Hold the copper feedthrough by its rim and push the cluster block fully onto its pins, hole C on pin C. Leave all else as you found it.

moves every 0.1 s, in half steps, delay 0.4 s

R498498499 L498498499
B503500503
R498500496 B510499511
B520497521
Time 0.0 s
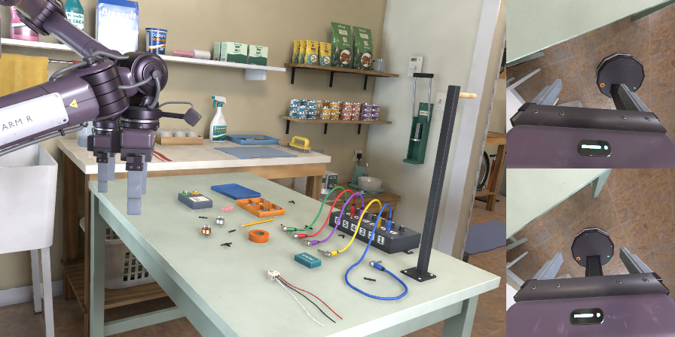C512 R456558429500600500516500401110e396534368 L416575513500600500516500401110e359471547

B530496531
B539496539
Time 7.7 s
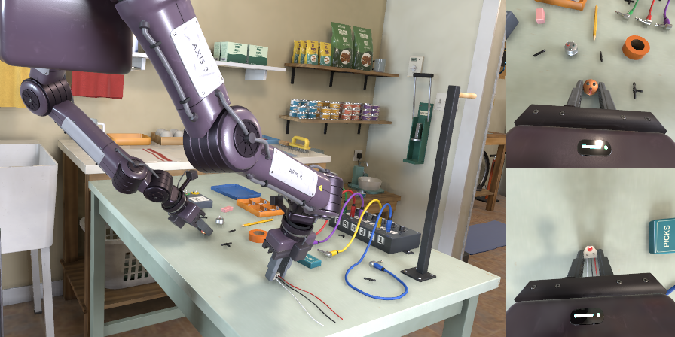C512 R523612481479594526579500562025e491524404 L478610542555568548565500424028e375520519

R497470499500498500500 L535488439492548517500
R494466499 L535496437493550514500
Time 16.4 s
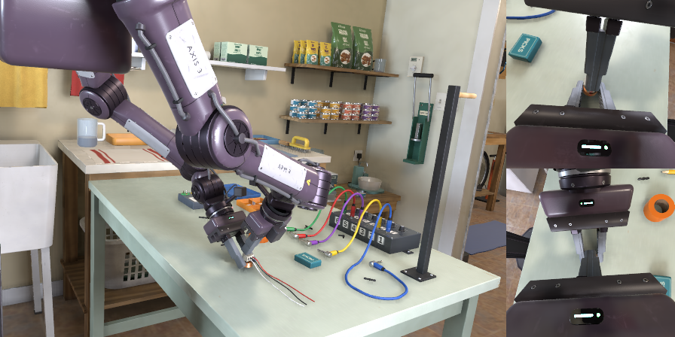C512 R505603493462585537567498575000e488524409 L508611491553569452434499425027e408520526

hold
hold
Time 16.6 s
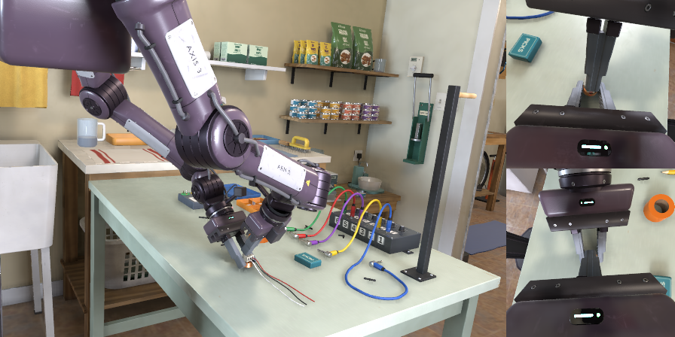C512 R505604493462585537567497575000e488524409 L508611491553569452434499425027e408520526

R492524488
R498506494
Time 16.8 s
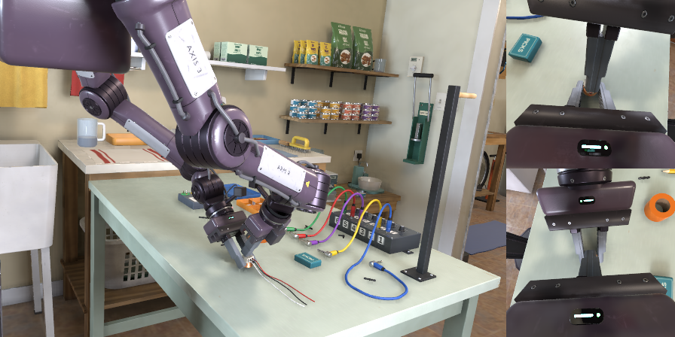C512 R505604493462585538567497575000e488524409 L508611491553569452434499425027e408520526

R503494493
R508488490
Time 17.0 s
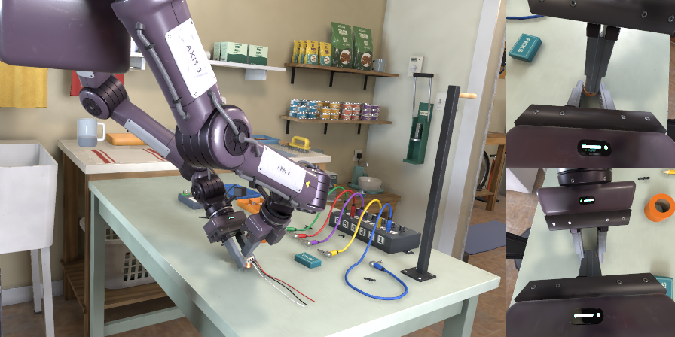C512 R505604493462584538566497575000e488524409 L508611491553570452434499425027e408520526

R508488487
R507494486498500501500
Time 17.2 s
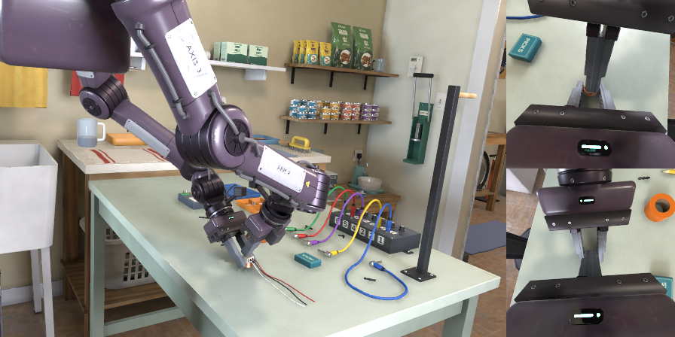C512 R505604493462585537567498575000e488524410 L508611491553570452434499425027e408520526

R505498490
hold
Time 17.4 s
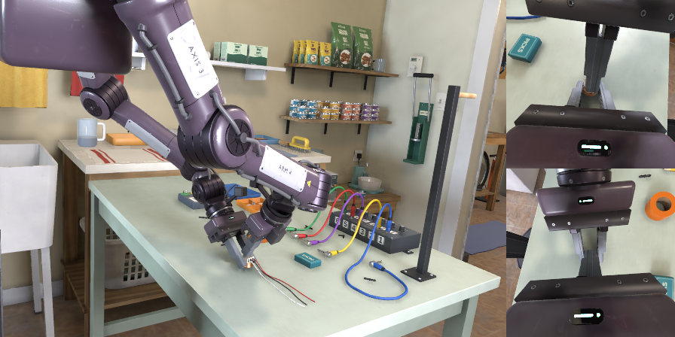C512 R506604493461585535567499575000e488524409 L508611491553569451433499425027e408520526

R501500497
hold
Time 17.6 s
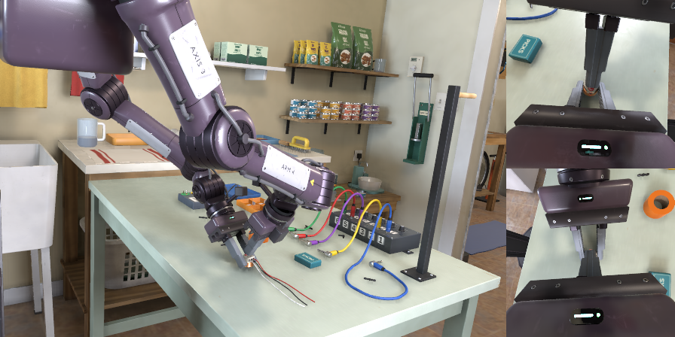C512 R507603491461585535567499575000e489523409 L508610491553569451433499425027e408520526

R499498498500500500533
hold
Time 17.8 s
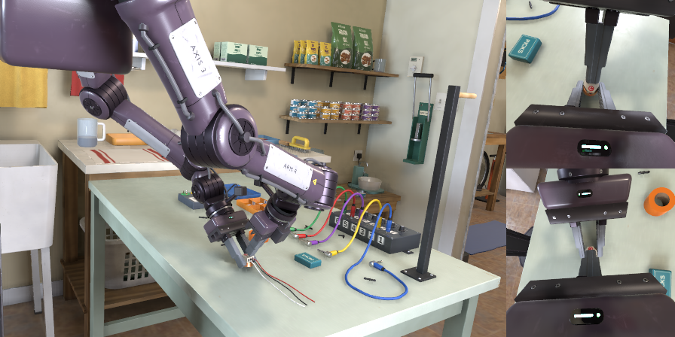C512 R508603491461585535567500575000e490523409 L508610491553569451434499425027e408520526

R499500498
hold
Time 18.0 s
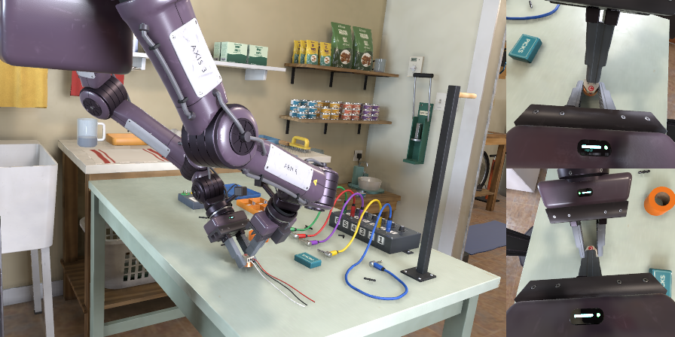C512 R508603491461585535567500575000e490523409 L508611491553569451433499425027e408520526

hold
hold
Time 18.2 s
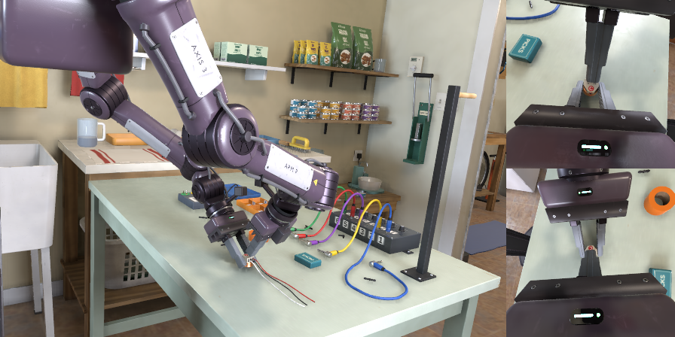C512 R508603491461585535567500575000e490523409 L508611491553569451433499425027e408520526

R499500498502498499500
R499502498
